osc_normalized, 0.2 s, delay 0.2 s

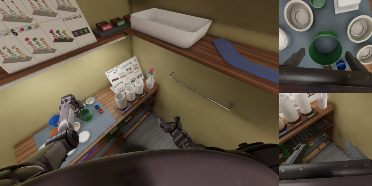R 363 -238 986, 78 0 -62, 0 -100 0, 104. L 548 448 884, 0 0 -100, 99 12 0, 108. Base. Head -7 53. Camera 128 -9 1649, 60 -7 -80, -12 -99 0

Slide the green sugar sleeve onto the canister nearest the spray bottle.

[0.000, 0.000, 0.000, 0.000, 0.000, 0.000, -0.89, -0.003, -0.003, -0.005, 0.000, 0.000, 0.000, -0.96, 0.000, 0.000, 0.000, 0.000, 0.000]
